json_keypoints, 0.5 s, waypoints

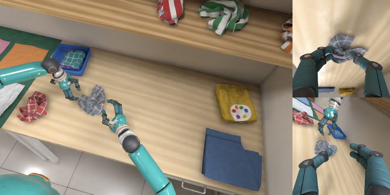R 536 -155 991, 68 70 -23, 64 -41 65, 43, tips 0 -31 145, 12 29 147, -12 30 147. L 631 71 878, 7 -28 -96, 99 11 4, 41, tips 0 29 146, 12 -28 147, -12 -28 147. Base. Camera 111 -402 1842, 53 9 -84, 25 -97 6
{"right": {"points": [455.1, -239.2, 1017.7, 516.0, -142.1, 970.1, 556.6, -168.0, 1011.1], "thumb": [0.0, -30.8, 145.4], "index": [11.5, 29.5, 146.8], "middle": [-11.5, 29.7, 146.8]}, "left": {"points": [623.0, 103.8, 993.2, 661.3, 74.0, 879.4, 601.1, 67.5, 877.0], "thumb": [0.0, 29.3, 145.9], "index": [11.5, -28.2, 146.9], "middle": [-11.5, -28.4, 147.1]}, "base": [0.0, 0.0, 0.000]}

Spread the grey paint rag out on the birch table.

{"right": {"points": [451.6, -244.1, 988.5, 507.7, -135.3, 966.3, 556.6, -178.6, 975.5], "thumb": [0.0, -31.5, 145.4], "index": [11.5, 30.8, 146.8], "middle": [-11.5, 31.0, 146.8]}, "left": {"points": [646.8, 64.2, 962.4, 676.2, 58.8, 842.4, 616.1, 55.6, 842.9], "thumb": [0.0, 29.9, 145.9], "index": [11.5, -28.0, 146.9], "middle": [-11.5, -28.2, 147.1]}}
